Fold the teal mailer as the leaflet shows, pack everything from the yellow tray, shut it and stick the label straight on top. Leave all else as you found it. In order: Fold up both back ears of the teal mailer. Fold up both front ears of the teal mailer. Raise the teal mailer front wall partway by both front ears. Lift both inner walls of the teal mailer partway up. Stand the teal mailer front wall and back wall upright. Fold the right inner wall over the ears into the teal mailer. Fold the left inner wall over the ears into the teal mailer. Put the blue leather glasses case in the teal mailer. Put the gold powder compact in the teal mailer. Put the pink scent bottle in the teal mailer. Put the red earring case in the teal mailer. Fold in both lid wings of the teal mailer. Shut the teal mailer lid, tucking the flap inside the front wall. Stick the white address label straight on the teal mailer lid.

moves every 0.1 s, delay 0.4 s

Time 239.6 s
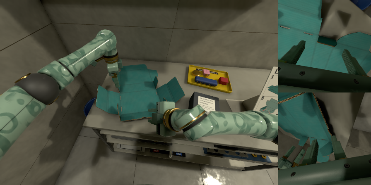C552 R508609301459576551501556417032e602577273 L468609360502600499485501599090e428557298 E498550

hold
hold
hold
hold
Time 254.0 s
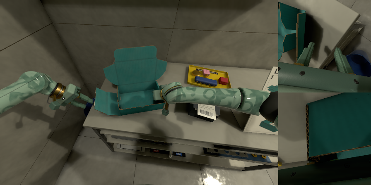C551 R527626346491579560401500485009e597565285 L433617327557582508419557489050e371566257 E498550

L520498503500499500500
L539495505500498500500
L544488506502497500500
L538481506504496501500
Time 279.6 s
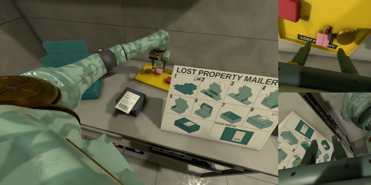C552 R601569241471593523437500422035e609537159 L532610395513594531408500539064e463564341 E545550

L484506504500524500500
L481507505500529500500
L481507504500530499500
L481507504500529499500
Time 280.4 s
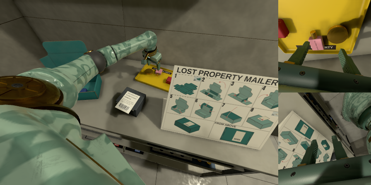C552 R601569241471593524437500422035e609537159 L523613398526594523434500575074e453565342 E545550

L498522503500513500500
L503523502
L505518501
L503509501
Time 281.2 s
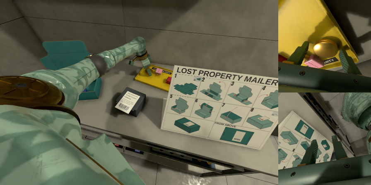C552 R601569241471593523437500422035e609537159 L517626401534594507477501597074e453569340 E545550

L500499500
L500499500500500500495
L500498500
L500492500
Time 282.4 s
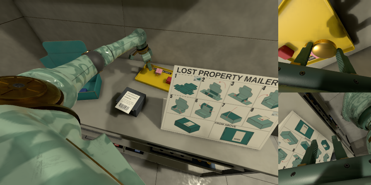C552 R601569241471593523437500422035e609537159 L517615401534594508477500597057e451565341 E545550

hold
L475499490500490500500e464498498
L451499480500480500500
L440498472499475499500
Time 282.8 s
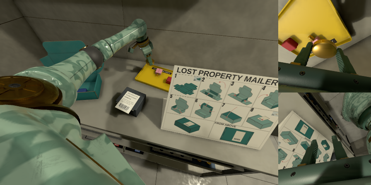C552 R601569241471593523437500422035e609537159 L517605401534594508477500597057e451561343 E545550

L444498467498474499500
L448498463497474499500
L449497460497474499500
L449497459498474499500
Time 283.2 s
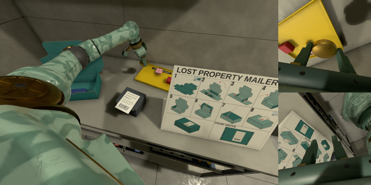C552 R601569241471593523437500422035e610537159 L504605396532594515459499591057e436560342 E545550

L449497458498475500500
L449496459498477500500
L448496461498478500500e476446464
L444496466498479500500e481452461
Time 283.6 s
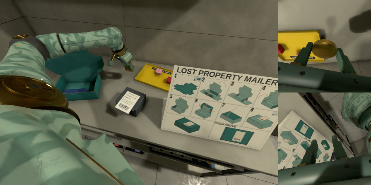C552 R601569241471593523437500422035e610537159 L481604381525594524427502568057e408547333 E545550

L441496472499480501500e485457459
L438497481499481502500e489464461
L436498491500482502500e492472464
L436500505500484501500e495482473
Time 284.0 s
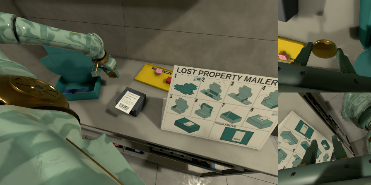C552 R601569241471593523437500422035e609537159 L459603365517594530408503540057e394523319 E545550

L440503515500486502500e497493486
L447513523501486502500
L459524523501488502500
L476535515501492501500
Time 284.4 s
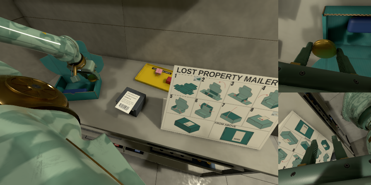C552 R601569241471593524437500422035e610537159 L432602360506594533401502514057e388507303 E545550

L492539506
L500535500
L502528499
L501520499
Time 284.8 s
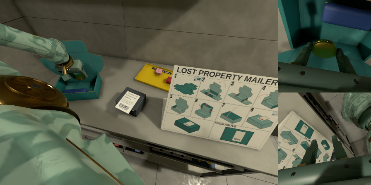C552 R601569241471593524437500422035e610537159 L412609369499594534400500495057e387508302 E545550

L501515499
L500508499
L500502500500500500510
L500499500500500500506
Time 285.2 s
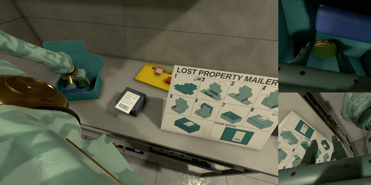C552 R601569241471593523437500422035e610537159 L411623370498594534400500494057e388516309 E545550

hold
hold
L500498500
L500491500e497497494
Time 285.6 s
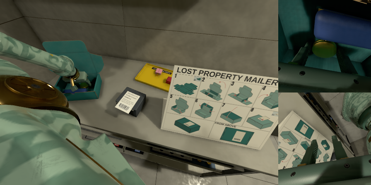C552 R601569241471593523437500422035e610537159 L411626370498594534400500494067e388519311 E545550

L500481499
L500472499
L500466500
L500463500
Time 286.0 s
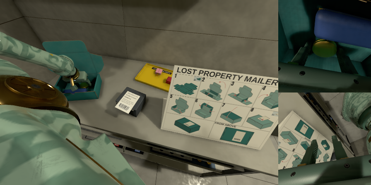C552 R601569241471593523437500422035e610537159 L411626370498594534400500494063e388519311 E545550

L500464500
L500477500
hold
hold
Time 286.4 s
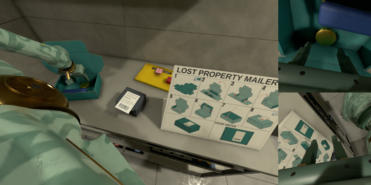C552 R601569241471593523437500422035e609537159 L412613370498594534400500494063e387512306 E545550

hold
hold
hold
L526500502500502499500e501508509
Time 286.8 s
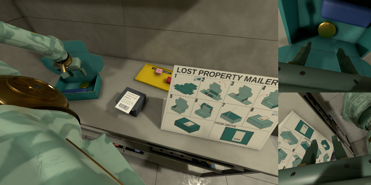C552 R601569241471593523437500422035e610537159 L412605370498594534400500494063e388506302 E545550

L554501504500504498500e503515519
L566501503501505497500
L566500500501505496500
L565499500501505495500
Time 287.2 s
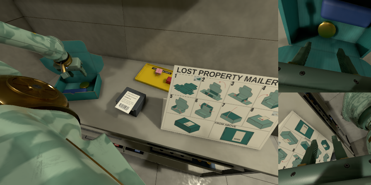C552 R601569241471593523437500422035e610537159 L413605370498594534400500494063e388507302 E545550

L565500501501505495500
L566501505502506495500
L565500508502507495500
L564500512502508496500
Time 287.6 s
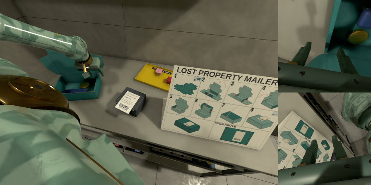C552 R601569241471593523437500422035e610537159 L441605370505594535400505501063e390514311 E545550

L563500515502508498500
L562500519501508500500e541557528
L562500521501508501500
L562500523501509503500
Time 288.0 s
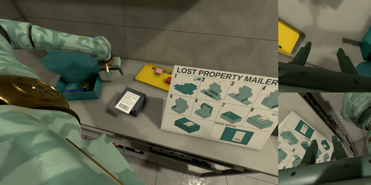C552 R601569241471593523437500422035e609537159 L469606372515592536401511511063e397530324 E545550

L560500524501510504500
L559500525501510505500
L557502524501510505500
L555507524501510506500
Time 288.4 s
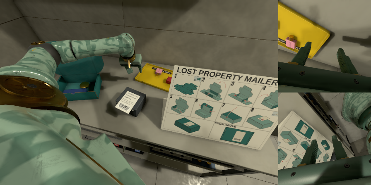C552 R601569241471593523437500422035e609537159 L496606380518592534403511523063e414554336 E545550

L548511523501510505500
L528508514501506503500
L509502505
hold
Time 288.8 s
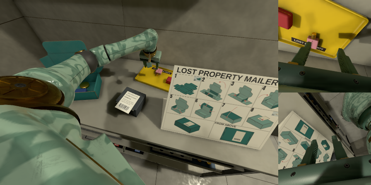C552 R601569241471593523437500422035e609537159 L522607389516594531407504537063e444565341 E545550

L498499501
hold
hold
L498500501
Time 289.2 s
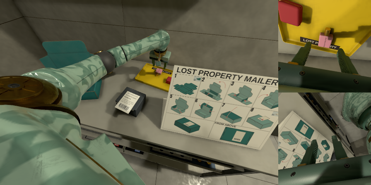C552 R601569241471593523437500422035e609537159 L533610394514594530410500543063e462565341 E545550

hold
hold
hold
L501513504500499500500
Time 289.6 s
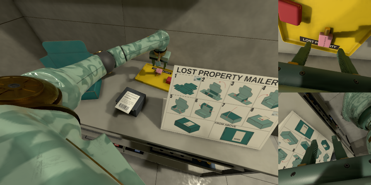C552 R601569241471593523437500422035e609537159 L533610394515594531410500543063e462565341 E545550

L503527509500498500500
L504531510
L504527509
L503522507
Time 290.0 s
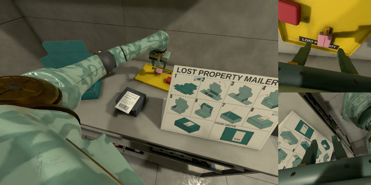C552 R601569241471593523437500422035e609537159 L532610395515594531410500543063e462565341 E545550

L502516505
L501509503
hold
hold
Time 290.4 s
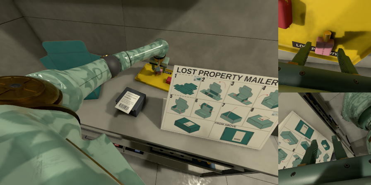C552 R601569241471593523437500422035e609537159 L534623399514594531409500542063e468568338 E545550

L499499500500500500475
hold
hold
L500499499500500500494
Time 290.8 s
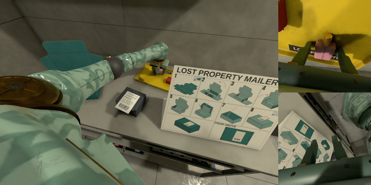C552 R601569241471593523437500422035e609537159 L535626400514594531409500542063e471569337 E545550

hold
hold
L500498500
L500492500
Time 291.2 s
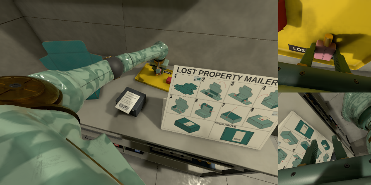C552 R601569241471593523437500422035e609537159 L534626400514594531409500542042e471569337 E545550

L500483500
L499472500
L499463499
L500459499e495483507
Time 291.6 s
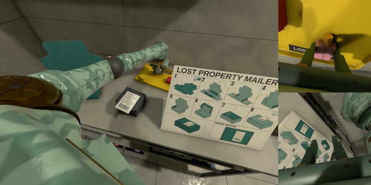C552 R601569241471593523437500422035e609537159 L535626400514594531409500542042e471569337 E545550

L500461500
L500475500
hold
hold
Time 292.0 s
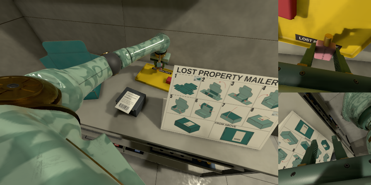C552 R601569241471593523437500422035e609537159 L535613400514594531409500542042e469566339 E545550

hold
hold
hold
L500499499
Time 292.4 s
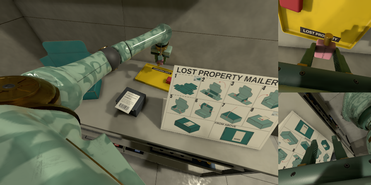C552 R601569241471593523437500422035e609537159 L535605400514594531409500542042e468561341 E545550

hold
L500499499
hold
hold
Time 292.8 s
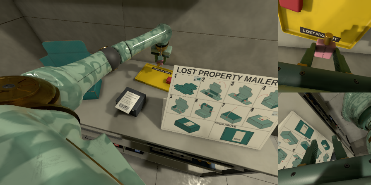C552 R601569241471593523437500422035e609537159 L535605400514594531409500542041e468561341 E545550

L475499492499498499500
L450498485498496499500
L438497480496496498500
L440497476494495498500
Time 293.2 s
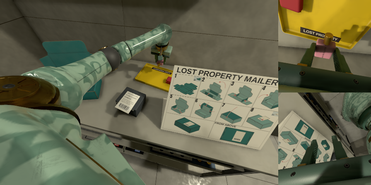C552 R601569241471593523437500422035e609537159 L535605400514594531409500542041e468561341 E545550

L443498472492495498500
L444497469492494498500
L445497467492494498500
L447496465491494498500
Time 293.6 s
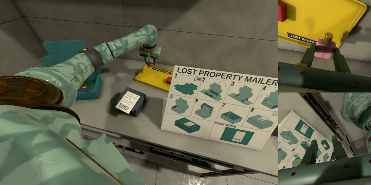C552 R601569241471593524437500422035e610537159 L515604394515595529407503537041e449563342 E545550

L448497464492494498500
L447496463493493499500
L447496464494493499500
L447497466495494500500e466441466
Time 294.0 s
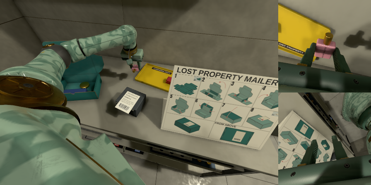C552 R601569241471593524437500422035e610537159 L492604381516597520405510528041e421557338 E545550

L445497468496494501500e471445461
L444497471498494501500
L442497475500494502500
L440497480501494503500
